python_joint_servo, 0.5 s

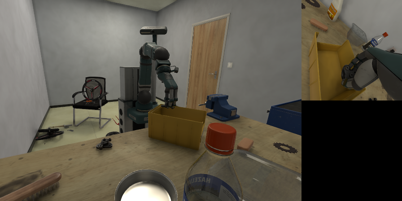R joints 22 2 100 42 -3, 542 -180 146, -2 -3 -100, 94 -33 -1, 33, tips 16 21 124, 21 72 125, 4 65 125. Torso joints 468. Camera 991 -598 326, -79 56 -26, 57 82 3
arm.servo_j([0.382, 0.033, 1.739, 0.732, -0.058])
arm.gripper.move(0.033)
arm.move_thumb(0.016, 0.021, 0.124)
arm.move_index(0.021, 0.072, 0.125)
arm.move_middle(0.004, 0.065, 0.125)
torso.move(0.468)

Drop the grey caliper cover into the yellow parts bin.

arm.servo_j([0.344, 0.082, 1.854, 0.590, -0.028])
arm.gripper.move(0.018)
arm.move_thumb(0.015, 0.031, 0.122)
arm.move_index(0.021, 0.068, 0.125)
arm.move_middle(0.004, 0.059, 0.124)
